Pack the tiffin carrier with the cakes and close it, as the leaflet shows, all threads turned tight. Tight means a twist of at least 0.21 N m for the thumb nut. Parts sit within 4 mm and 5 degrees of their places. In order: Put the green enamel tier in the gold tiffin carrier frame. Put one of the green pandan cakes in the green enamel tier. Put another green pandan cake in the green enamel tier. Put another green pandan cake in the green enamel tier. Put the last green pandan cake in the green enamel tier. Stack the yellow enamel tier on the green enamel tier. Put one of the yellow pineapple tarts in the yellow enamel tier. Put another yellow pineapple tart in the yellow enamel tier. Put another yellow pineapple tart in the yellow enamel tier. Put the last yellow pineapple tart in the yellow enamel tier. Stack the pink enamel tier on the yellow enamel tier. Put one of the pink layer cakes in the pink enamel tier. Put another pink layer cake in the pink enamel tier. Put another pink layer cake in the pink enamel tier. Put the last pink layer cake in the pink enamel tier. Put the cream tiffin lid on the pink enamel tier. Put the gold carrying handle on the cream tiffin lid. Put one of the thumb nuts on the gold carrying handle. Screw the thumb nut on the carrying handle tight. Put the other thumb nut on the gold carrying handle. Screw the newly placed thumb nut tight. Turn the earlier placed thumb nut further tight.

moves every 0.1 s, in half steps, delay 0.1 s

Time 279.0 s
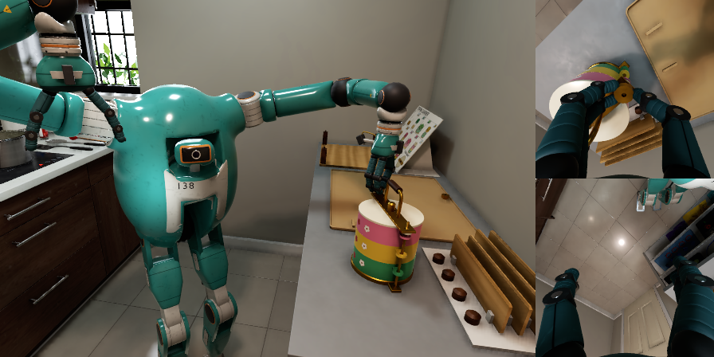C519 R411536405500600501582500557126t500425646i512574647m488574647e343510406 L577577458500600500577500563017t500518645i512484646m488483646e563525530

L500498500500598500500t500493497i500505498m500506498
L498498499500596500500t500494498i500504499
L498500499500596500500i500503499m500505498
L500498500498596499500t500494498
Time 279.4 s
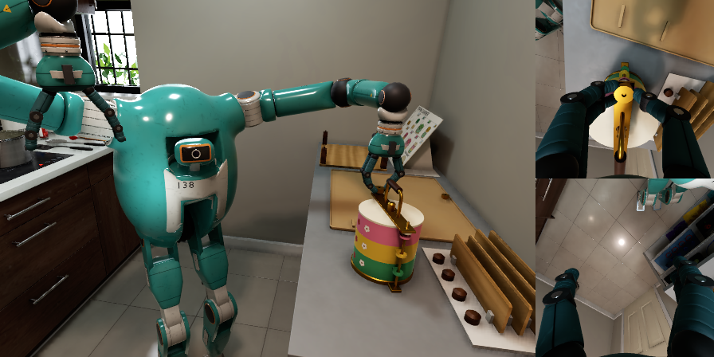C519 R411536405500600501582500557126t500425646i512574647m488574647e343510407 L577577457500600500600500496018t500519645i512484646m488483646e563526530

L499498502498598499500
L499498502500598500500
L499498502500596500500
L499498502500590500500e500496500
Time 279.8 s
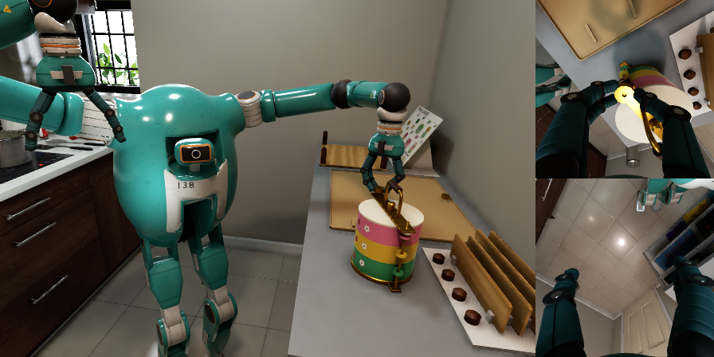C519 R411536405500600501582500557126t500425646i512574647m488574647e343510407 L577577457500600500571500430018t500519645i512484646m488483646e563527530

L499498502500556500500t500493498
L499498502500520500500
Lt500492497
hold
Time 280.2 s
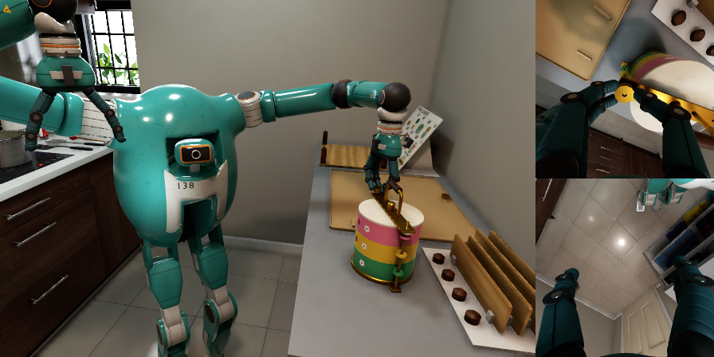C519 R411536405500600501582500557126t500425646i512574647m488574647e343510406 L577577457500600500535500406019t500520646i512484646m488484646e563527530

Lt500494498i500502499m500504499
L499500502500496500500t500498500i500501500m500501500
L499500502500490500500t500501500i500499500m500499500
L499500502500478500500t500502500i500498500m500498500
L500500500500464500500t500503500i500496500m500496500
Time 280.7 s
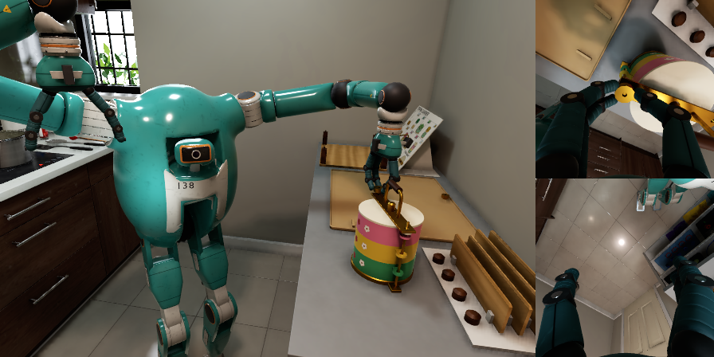C519 R411536405500600501582500557126t500425646i512574647m488574647e343510406 L577577457500600499538500408020t500521646i512484646m488483647e563527530

L500500500500434500500t500504500i500495500m500495500
L500500500502406501500
L500500500502396501500i500496500m500497500
L500500500500394500500t500500499
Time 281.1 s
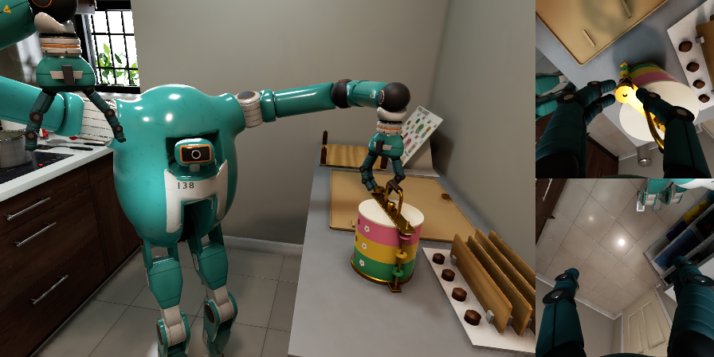C519 R411536405500600501582500557126t500425646i512574647m488574647e343510406 L577577458500600500576500435028t500525646i512480646m488479647e563526530

L500500500500394500500
L500498500500394500500m500499500
L500498500500392500500e498490499
L500500500500392500500
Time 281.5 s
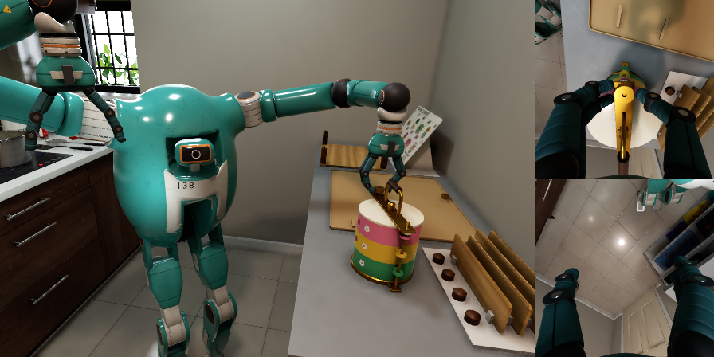C519 R411536405500600501582500557126t500425646i512574647m488574647e343510406 L577577457500600500599500510030t500525645i512477646m488477647e563526530

L500500500500392500500
L500500500502402501500
L500500500500438500500
L500500500500478500500
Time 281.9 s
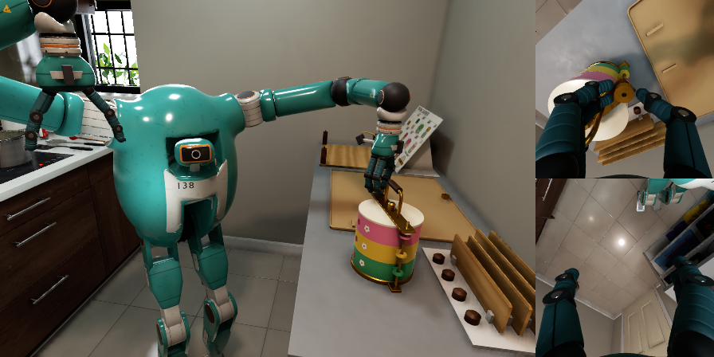C519 R411536405500600501582500557126t500425646i512574647m488574647e343510406 L577577457500600500563500578031t500525645i512477646m488477647e563525530

hold
hold
Lt500497500i500503500m500504500
Lt500496500i500504500m500505500
Lt500496500m500505500
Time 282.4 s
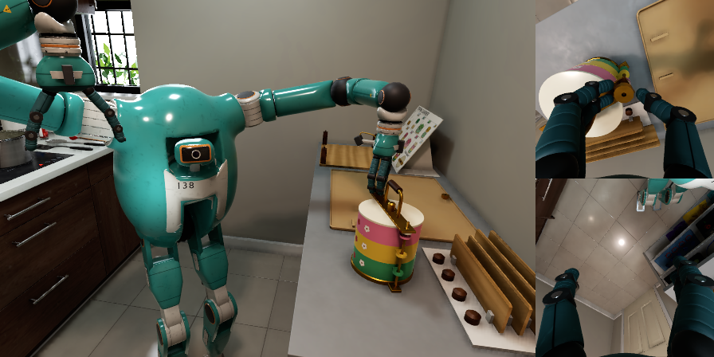C519 R411536405500600501582500557126t500425646i512574647m488574647e343510406 L577577458500600500555500583030t500524645i512477646m488477647e563525530

Lt500496500i500504500m500504500
Lt500496499m500503499
Lt500485494i500511496m500512495
Lt500483493i500512496m500514495
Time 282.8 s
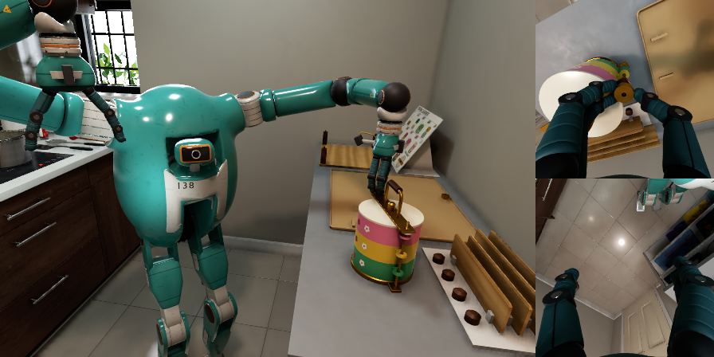C519 R411536405500600501582500557126t500425646i512574647m488574647e343510406 L577577458500600500555500583021t500520645i512482646m488482647e563525530

Lt500485494i500510496
L500498500500506500500t500484493i500510496m500514495
L500498500500540500500t500485494m500513496
L500498500500576500500t500486495i500509497m500512496
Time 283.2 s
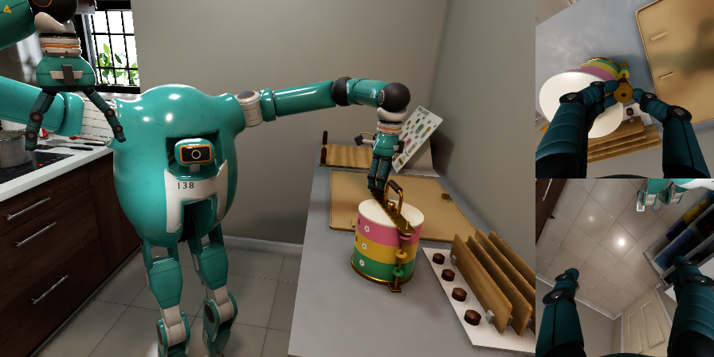C519 R411536405500600501582500557126t500425646i512574647m488574647e343510406 L577577458500600500560500580017t500518644i512484645m488483646e563525530

L500498500498592499500
L498498499500598500500e500498500
L498500499500598500500t500488495i500508497m500511496
L498500499500596500500t500489495i500506497m500510496
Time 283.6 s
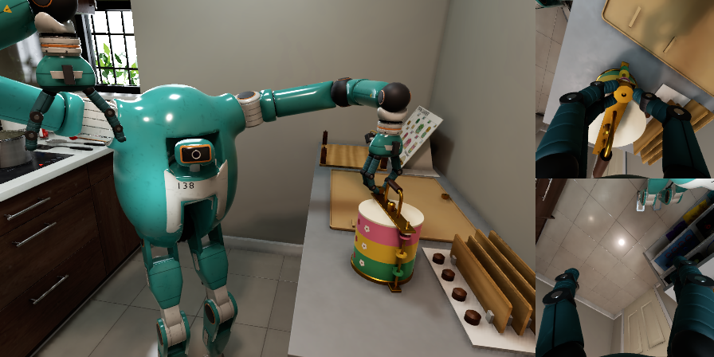C519 R411537405500600501582500557126t500425646i512574647m488574647e343510406 L577577457500600500597500523018t500518645i512484645m488483646e563525530

L499498502500596500500t500487495i500507497
L499498502500598500500t500489496i500506498m500509497
L499498502500598500500t500487495i500507498m500510497
L499498502500598500500t500485494i500509497m500512496
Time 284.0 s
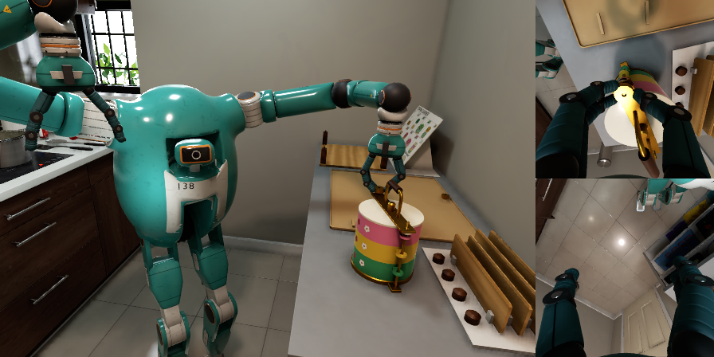C519 R411536405500600501582500557126t500425646i512574647m488574647e343510406 L577577457500600500588500452018t500519645i512484645m488483646e563526530

L499500502500596500500t500483493i500510497m500514495
L499500502500590500500t500482492i500510496e499498502
L499498502500556500500t500483493m500513495
L499498502500520500500t500484493i500508497m500512495
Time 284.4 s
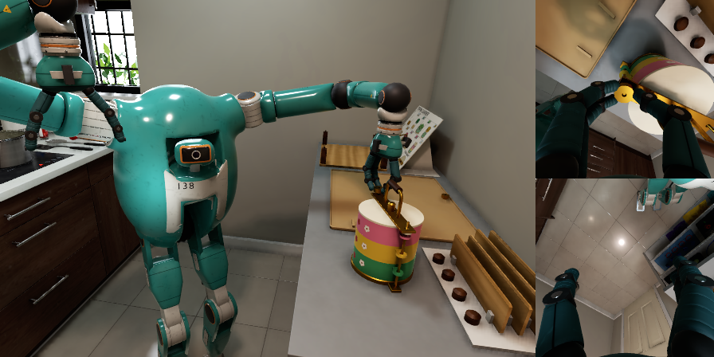C519 R411536405500600501582500557126t500425646i512574647m488574647e343510406 L577577457500600500538500408017t500519645i512485645m488483646e563527530

hold
hold
L499498502500496500500t500492497i500504499m500506498
L499500502500490500500t500499500i500501500m500500501
L499500502500478500500t500501500i500499500m500499500
